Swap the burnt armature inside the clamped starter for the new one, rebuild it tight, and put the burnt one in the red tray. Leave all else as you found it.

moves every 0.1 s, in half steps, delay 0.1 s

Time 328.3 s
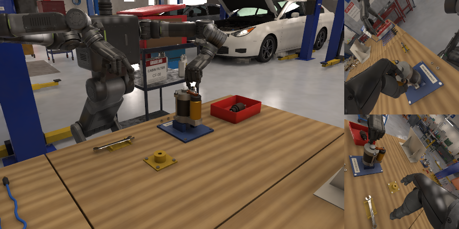C523 R448558467500600500597500476092t515493624i524600625m506600625r490540566l478539559e346514467 L520580517499600501576500565011t515472624i515434626m507457567r490460559l479461554e541528607

L498496500498418500500l500500502
L498498502498424502500r500499503
L498498502500428502500m499499502r500500502
L498498502500430500500l501500502e498488498
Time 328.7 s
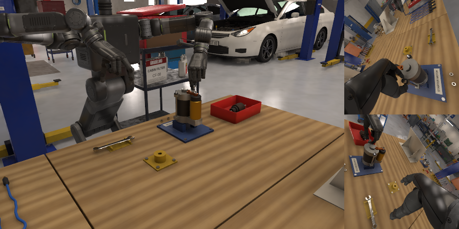C523 R448558467500600500597500476092t515493624i524600625m506600625r490540566l478539559e346514467 L519579517499600499531501595010t515472624i515435626m507457573r490459563l478461557e541518616

L500498502500426500500r500501501
L502498502500422500500r500501501
L500498500498418500500l500500501
L500498498498404500500e494494436
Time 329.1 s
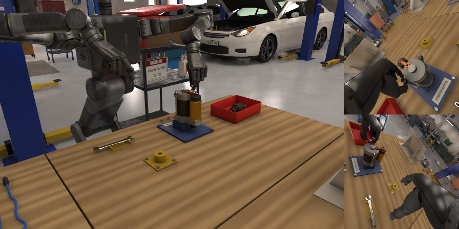C523 R448558467500600500597500476092t515493624i524600625m506600625r490540566l478539559e346514467 L519579518499600499472501596011t515472624i515435626m506456574r490459565l479461559e541516614

L500498500500390500500
L500498500500386500500e476494393
L500500500502384500500
L500498500502384498500e463502391
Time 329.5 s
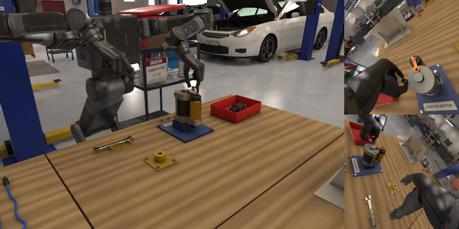C523 R448558467500600500597500476092t515493624i524600625m506600625r490540566l478539559e346514467 L519579517500600498414501552011t515472624i515435626m506456574r490460566l479461559e538515598

L498500502502384498500e451476397
L497500504502384500500e438446403
L501500504502382500500t500497500i500505500e442458420
L502494502500382500500t500496500i500506500e448476433
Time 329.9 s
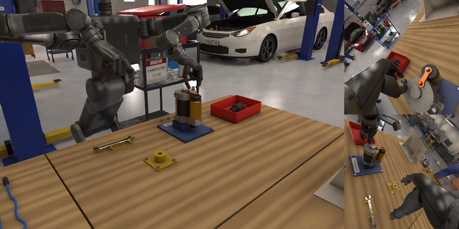C523 R448559467500600500597500476092t515493624i524600625m506600625r490540566l478539559e346514467 L519580517502600499402501482011t515472624i515435626m506456574r490460566l479461559e528511577

L499498504500398500500i501506500
L500496502500440500500t500496500i501507499
Li500502499
Lt500497500
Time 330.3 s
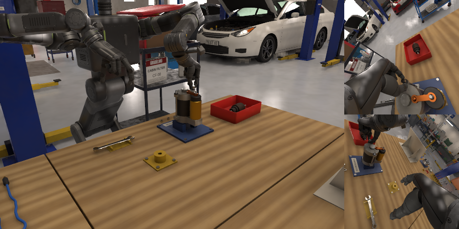C523 R448558467500600500597500476092t515493624i524600625m506600625r490540566l478539559e346514466 L519580517502600501444502418004t515468624i516441626m506456574r490460566l479461559e521510568

L498498502500514500500t500499500i501504499
L500498502500556500500t500494498i501509498m500500498r500500499l500500499
L499498504500594500500t501490496i503515495m500500497r500500497l501500497
L499498504500612500500t501488496i503517494m500500497
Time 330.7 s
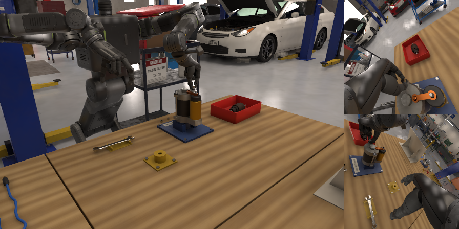C523 R448558467500600500597500476092t515493624i524600625m506600625r490540566l478539559e346514467 L519580517502600501438502422003t515466624i516440626m506456574r490460566l479461559e522509569

L500498502500616500500t501488496m500500497r500500497l501499497e532470566
L500498502498616502500m500500497r500500497l501500498
L500498502500614502500t501487496m500500497l500500498e537478589
L499498504500614500500m500500497r500500497l500500498
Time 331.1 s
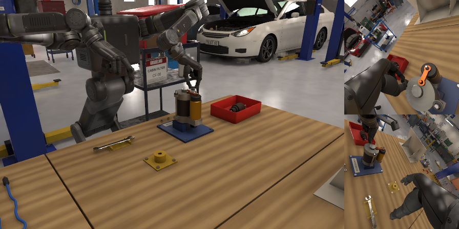C523 R448558467500600500597500476092t515493624i524600625m506600625r490540566l478539559e346514467 L519580517501600499400501501001t515466624i517443626m506456570r490460562l479460555e529503582

L497498504500616500500e536502605
L499498504500616502500t502487496m500500497r500499497l500499498
L499498504498610502500e520510590
L499500504498590502500m500500497l500499498
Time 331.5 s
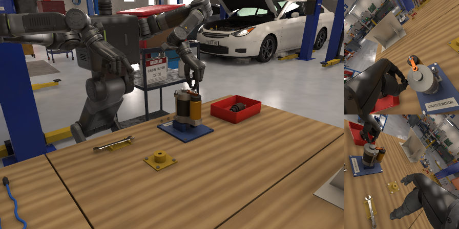C523 R448559467500600500597500476092t515493624i524600625m506600625r490540566l478539559e346514467 L519580517500600499434501575001t515465624i517443626m506456567r490460559l479460553e536503603

L499500504500574500500m500500497r499499498
L499500504500566500500
L501498504500562502500
L502498502500560502500t503488496m500499499r500498499l500499500e510534514
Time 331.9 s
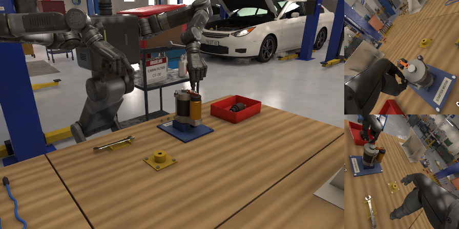C523 R448559467500600500597500476092t515493624i524600625m506600625r490540566l478539559e346514467 L519580517500600499488501599001t515465624i517442626m506455563r490459557l478459551e538503612

L502500502500558502500e518568515
L502498502502560502500e517582505
Re500502500 L502498502502568500500e513592492
L499500504500580500500e508596475
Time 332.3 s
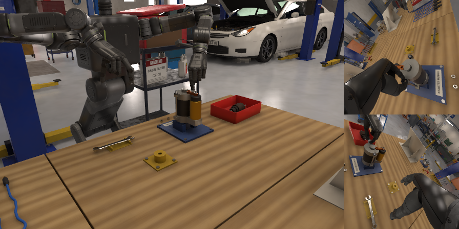C523 R448558467500600500597500476092t515493624i524600625m506600625r490540566l478539559e346514467 L519580517499600499525502597002t516465624i517443626m506455562r490457556l478458551e541514615

L499498504500590502500
L501500504500602502500
L500500502500612500500
L500500502500616500500e473508390
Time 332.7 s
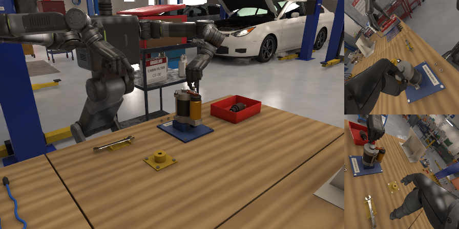C523 R448558467500600500597500476092t515493624i524600625m506600625r490540566l478539559e346514467 L519580517498600500581502558002t516465624i517442626m506455562r490457556l478458551e541530605

L499498504500604500500t501492498i501510497
L501498504500560498500t500498499i500502499
Lt500501500i500499500
L501498504i500498500
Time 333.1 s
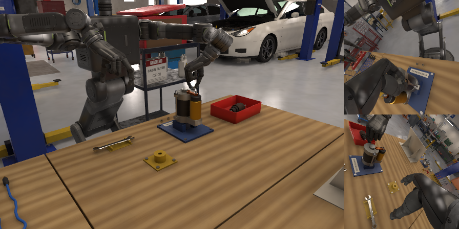C523 R448559467500600500597500476092t515493624i524600625m506600625r490540566l478539559e346514467 L519580517498600501600502495003t517466624i516442626m506455562r490457556l478458551e536531587

Lt499502500i500498500
Lt500503500i500498500
Lt499504500i499495499m500500502r500501502l500501501
Lm500503504r500504503l500500503
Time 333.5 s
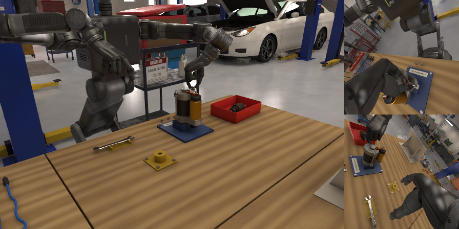C523 R448558467500600500597500476092t515493624i524600625m506600625r490540566l478539559e346514467 L519580517499600501600501494006t516468624i516439626m506455562r490457556l478458551e535531587

Li499497500m500503506r500501505l500501504
L499498504500486500500m500501505r500501503
L499498504500444500500m500500504r500500502l501502505
L501498504500406500500r500499504l501502503e528496593
